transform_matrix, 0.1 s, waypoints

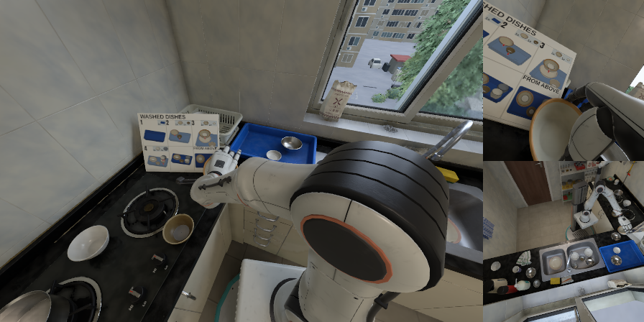R 526 344 894, 45 13 -88, 89 -13 44, 136, tips 21 -29 170, 31 156 173, 5 159 169, -20 150 172, -52 171 125. Base. Camera 21 168 1480, 70 9 -71, 13 -99 0
matrix: 0.063 0.890 0.451 0.526 0.983 -0.134 0.128 0.344 0.175 0.435 -0.883 0.894; gripper: 0.136; thumb: 0.021 -0.029 0.170; index: 0.031 0.156 0.173; middle: 0.005 0.159 0.169; ring: -0.020 0.150 0.172; little: -0.052 0.171 0.125
base: 0.000 0.000 0.000

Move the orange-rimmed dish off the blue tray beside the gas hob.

matrix: 0.062 0.887 0.458 0.527 0.983 -0.133 0.126 0.343 0.173 0.442 -0.880 0.894; thumb: 0.026 -0.002 0.179; index: 0.030 0.139 0.178; middle: 0.005 0.152 0.171; ring: -0.019 0.138 0.175; little: -0.051 0.170 0.126
